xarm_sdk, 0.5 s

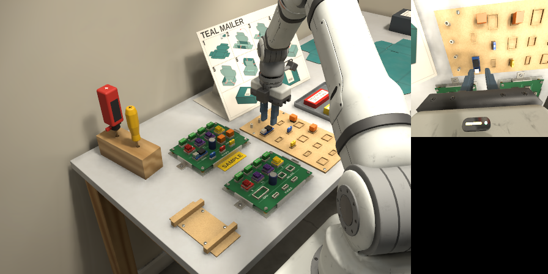R 547 -390 59, -1 0 -100, -100 0 1, 25. Base. Camera -37 409 715, 59 -55 -59, -70 -71 -4
arm.set_servo_cartesian([547.5, -390.1, 58.6, 179.6, 0.1, -90.2])
arm.set_gripper_position(193)
base.move(0.0, 0.0, 0.0)

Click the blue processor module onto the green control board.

arm.set_servo_cartesian([555.3, -397.8, 41.1, 179.8, -0.1, -90.2])
base.move(0.1, 0.0, 0.0)
